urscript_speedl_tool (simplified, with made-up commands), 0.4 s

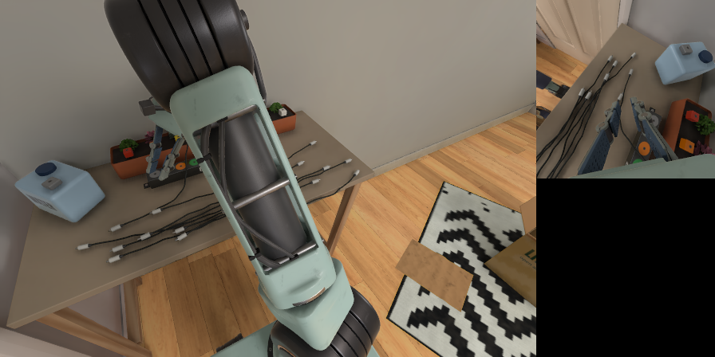R -284 426 454, -44 84 -30, -87 -32 37, 24. Base. Camera 1348, 0 71 70, 100 0 0

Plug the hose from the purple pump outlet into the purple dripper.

speedl(in_tool([0.080, 0.052, 0.115, -0.13, 0.38, 0.59]), a=5)
rq_move(210)
set_base([0.000, 0.000, 0.000])
